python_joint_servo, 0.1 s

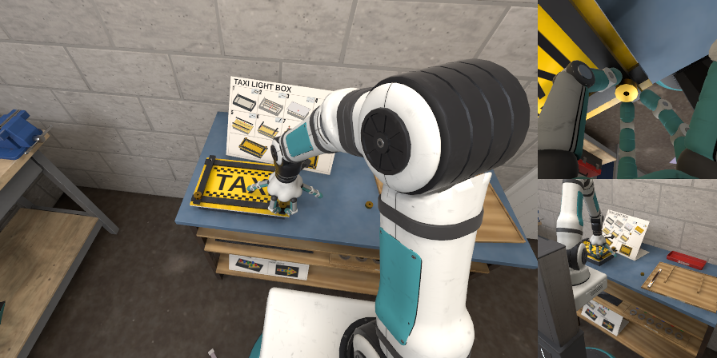R joints -28 22 121 0 37 -153, 450 212 88, 0 1 -100, -100 -2 0, 31, tips 0 -24 147, 113 -36 129, 14 19 147, -14 19 146, -113 -36 129. Torso joints 718. Base. Head 8 53. Camera 15 198 796, 59 8 -80, 14 -99 0
arm.servo_j([-0.494, 0.376, 2.119, 0.008, 0.641, -2.678])
arm.gripper.move(0.031)
arm.move_thumb(0.000, -0.024, 0.147)
arm.move_index(0.113, -0.036, 0.129)
arm.move_middle(0.014, 0.019, 0.147)
arm.move_ring(-0.014, 0.019, 0.146)
arm.move_little(-0.113, -0.036, 0.129)
torso.move(0.718)
base.move(0.000, 0.000, 0.000)
head.move(0.140, 0.926)

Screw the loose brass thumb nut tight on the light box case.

arm.servo_j([-0.493, 0.377, 2.117, 0.008, 0.640, -2.925])
arm.gripper.move(0.030)
arm.move_middle(0.014, 0.018, 0.147)
arm.move_little(-0.112, -0.036, 0.130)
head.move(0.138, 0.926)
